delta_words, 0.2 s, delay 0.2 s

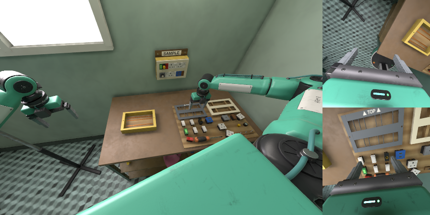R 247 560 495, 0 100 0, 99 0 15, 87. L -468 420 287, 0 100 0, 91 0 41, 110. Base. Head -24 49. Camera 715, 0 75 66, 100 0 0

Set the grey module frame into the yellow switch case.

R right 3 down 56 away 40 tipaway 0 close 7 L away 1 B500500500 E501500
